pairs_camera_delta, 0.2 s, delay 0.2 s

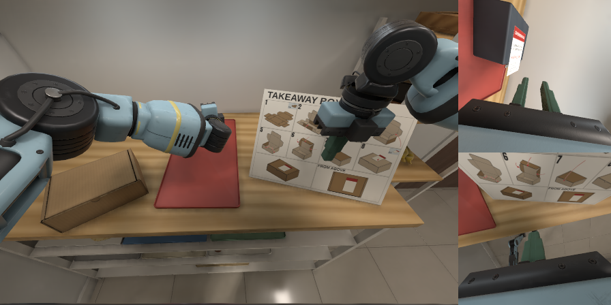R 228 5 385, -2 70 71, 100 0 2, 0. L -83 -155 633, -22 -53 82, -6 -83 -55, 26. Base. Head 0 45. Camera 494, 0 -71 -71

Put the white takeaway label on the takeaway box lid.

R: grip=+1 | L: position x=+6 y=+29 z=+40 rotation rx=-0.5 ry=+0.3 rz=+0.3 | base forward=+0 left=+0 turn_left=+0.0
